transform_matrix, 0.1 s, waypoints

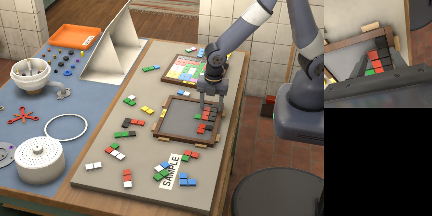R 413 133 60, 0 1 -100, -100 0 0, 57. Base. Camera 261 1429 1035, 20 -77 -61, -97 -26 0
matrix: 0.002 -1.000 0.000 0.413 -1.000 -0.002 0.008 0.133 -0.008 0.000 -1.000 0.060; gripper: 0.057
base: 0.000 0.000 0.000

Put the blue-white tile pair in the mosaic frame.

matrix: 0.002 -1.000 -0.006 0.426 -1.000 -0.002 0.003 0.126 -0.003 0.006 -1.000 0.070
